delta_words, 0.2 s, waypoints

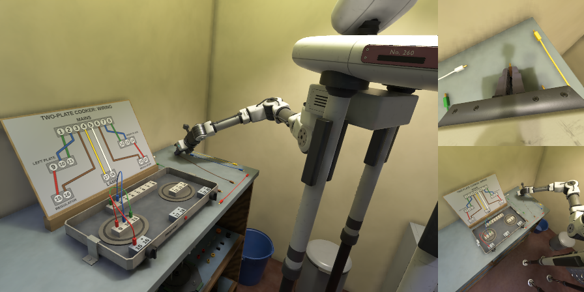R -176 523 1241, -52 70 48, 67 -1 74, 7. Base. Camera 539, 3 35 94, 100 -9 0

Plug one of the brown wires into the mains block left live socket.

R left 1 up 21 near 1 tipnear 1 tipright 1 close 7 B500500500
